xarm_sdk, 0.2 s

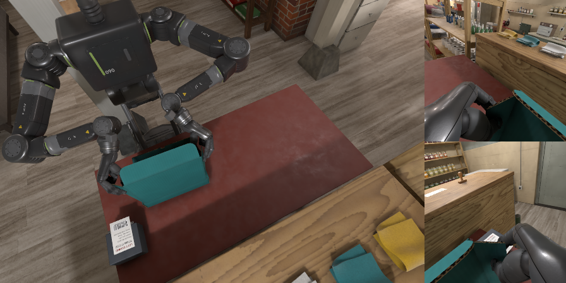R 520 -136 219, 65 28 -71, 40 -92 0, 0, tips 11 45 121, 22 53 126, 9 57 127, -10 43 56, -22 41 51. L 525 156 217, 64 -30 -71, -43 -90 -1, 0, tips 15 -42 123, 24 -55 127, 8 -54 126, -10 -43 56, -22 -42 51. Base. Camera 853 83 932, -45 16 -88, 42 91 -5
right.set_servo_cartesian([519.7, -136.2, 218.8, 179.6, -45.0, 23.7])
right.set_gripper_position(0)
right.move_thumb(10.9, 44.9, 120.7)
right.move_index(21.8, 53.0, 125.5)
right.move_middle(8.9, 56.7, 126.8)
right.move_ring(-10.3, 42.9, 55.6)
right.move_little(-21.8, 41.5, 50.6)
left.set_servo_cartesian([525.4, 155.6, 217.4, -179.4, -45.1, -26.0])
left.set_gripper_position(0)
left.move_thumb(14.7, -42.3, 122.8)
left.move_index(24.2, -54.6, 126.8)
left.move_middle(7.7, -54.0, 126.0)
left.move_ring(-10.2, -42.9, 56.1)
left.move_little(-21.9, -41.5, 50.9)
base.move(0.0, 0.0, 0.0)

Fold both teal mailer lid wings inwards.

right.set_servo_cartesian([517.0, -122.9, 217.1, 180.0, -45.1, 21.4])
right.move_thumb(19.3, 68.6, 107.8)
right.move_index(19.1, 36.1, 117.7)
right.move_middle(4.2, 36.0, 115.5)
right.move_ring(-10.4, 43.2, 55.2)
right.move_little(-21.4, 41.5, 50.7)
left.set_servo_cartesian([522.2, 142.4, 216.1, -179.7, -44.7, -23.9])
left.set_gripper_position(3)
left.move_thumb(19.1, -70.6, 107.7)
left.move_index(18.0, -31.9, 116.6)
left.move_middle(4.7, -36.6, 116.2)
left.move_ring(-10.5, -42.4, 55.7)
left.move_little(-21.5, -41.5, 50.9)
base.move(-0.1, 0.2, 0.0)
